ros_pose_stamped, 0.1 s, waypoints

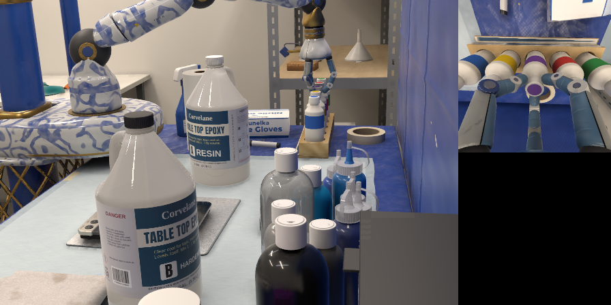R 660 218 159, 5 -3 -100, 50 86 0, 26, tips 0 -21 146, 19 10 146, -18 10 146. Base. Camera 755 -1519 503, -20 94 -29, 98 19 -5
pose: {position: {x: 0.6604, y: 0.2184, z: 0.1589}, orientation: {x: 0.260, y: 0.965, z: -0.006, w: 0.027}}
gripper: {position: 0.0256}
thumb: {thumb_x: 0.0000, thumb_y: -0.0210, thumb_z: 0.1459}
index: {index_x: 0.0185, index_y: 0.0103, index_z: 0.1464}
middle: {middle_x: -0.0176, middle_y: 0.0099, middle_z: 0.1459}
base: {forward: 0.0000, left: 0.0000, turn_left: 0.000}

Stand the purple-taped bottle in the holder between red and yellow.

pose: {position: {x: 0.6602, y: 0.2184, z: 0.1594}, orientation: {x: 0.260, y: 0.965, z: -0.005, w: 0.028}}
gripper: {position: 0.0407}
thumb: {thumb_x: 0.0000, thumb_y: -0.0314, thumb_z: 0.1460}
index: {index_x: 0.0273, index_y: 0.0154, index_z: 0.1466}
middle: {middle_x: -0.0269, middle_y: 0.0155, middle_z: 0.1460}
base: {forward: 0.0003, left: -0.0004, turn_left: 0.000}
